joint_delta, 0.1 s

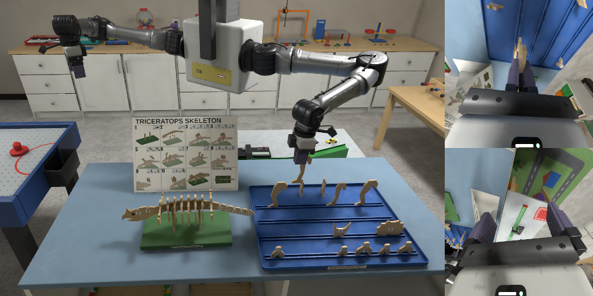R joints 106 68 -90 107 -80 102 -116, 462 -388 419, 0 0 -100, -40 -91 0, 94. L joints 79 106 -94 129 83 -77 -29, 272 505 229, 0 0 -100, 80 60 0, 6. Torso joints 451. Base. Camera 1126 765 813, -70 -47 -53, -56 83 0

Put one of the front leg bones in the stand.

L528439538510529440566494 T501 B500500500
